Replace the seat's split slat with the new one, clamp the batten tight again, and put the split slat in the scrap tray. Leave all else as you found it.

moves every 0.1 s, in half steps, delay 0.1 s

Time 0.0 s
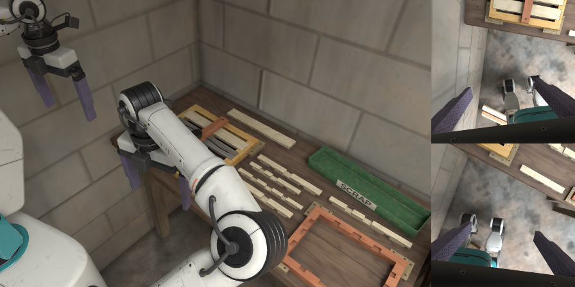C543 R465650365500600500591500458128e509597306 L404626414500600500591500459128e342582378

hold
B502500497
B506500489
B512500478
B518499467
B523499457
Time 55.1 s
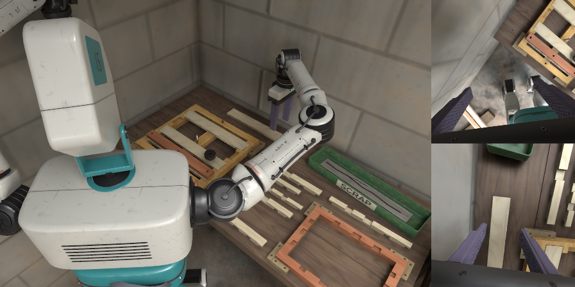C543 R551694487500600499431499428068e557631413 L400626449500600500600500505128e361582388

R411504587502496499500
R415516583502494499500
R426530573
R452542549
R478546526
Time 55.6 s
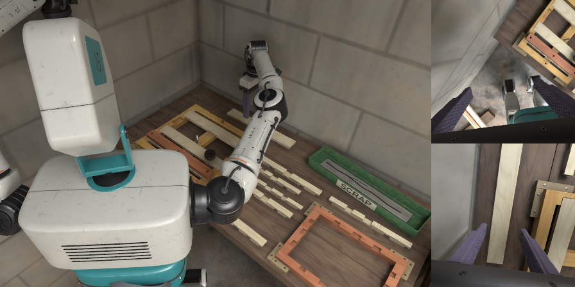C543 R530700506500600499433499426068e532636432 L400626449500600500600500505128e361582388

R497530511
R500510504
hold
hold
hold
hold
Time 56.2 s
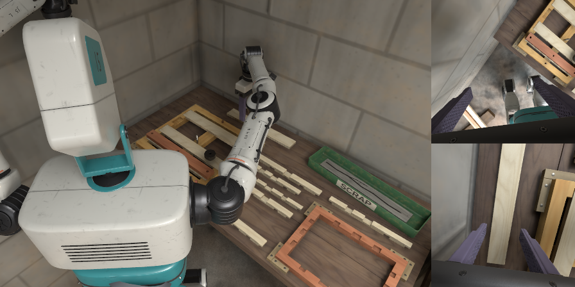C543 R529704508500600500433500426068e531638433 L400626449500600500600500505128e361582388

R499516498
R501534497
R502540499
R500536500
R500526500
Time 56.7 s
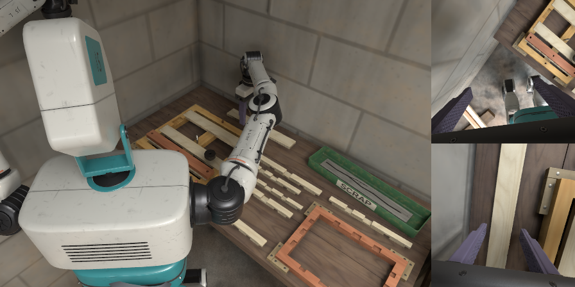C543 R529710508500600500433500426068e532641433 L400626449500600500600500505128e361582388

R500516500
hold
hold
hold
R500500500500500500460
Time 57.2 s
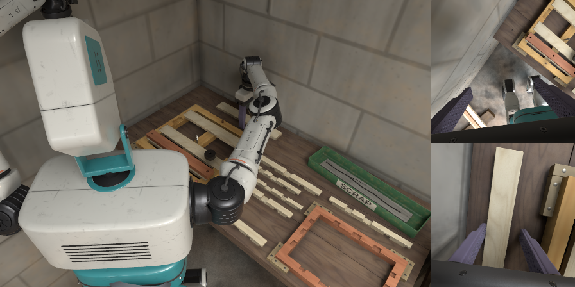C543 R529713508500600500433500426068e532642433 L400626449500600500600500505128e361582388

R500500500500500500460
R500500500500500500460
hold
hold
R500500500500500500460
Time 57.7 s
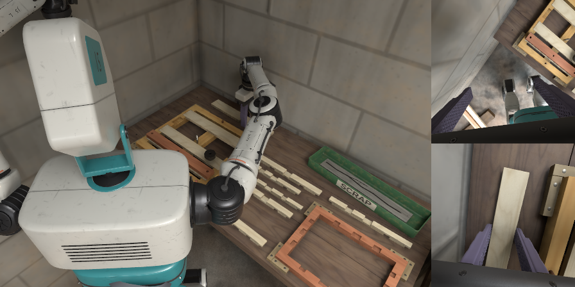C543 R529713507500600500433500426045e532642433 L400626449500600500600500505128e361582388

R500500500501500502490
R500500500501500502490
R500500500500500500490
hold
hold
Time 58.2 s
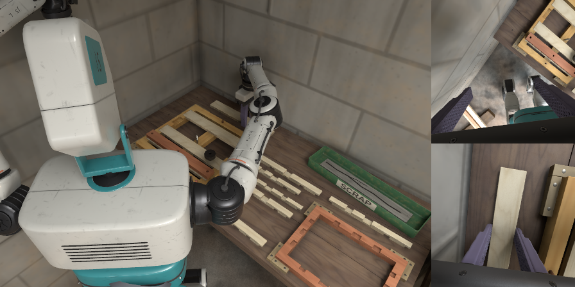C543 R529713507500600500433500426045e533642433 L400626449500600500600500505128e361582388

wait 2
R500488500
R500474500
R500456500
R498442501
R498430501
R496430497
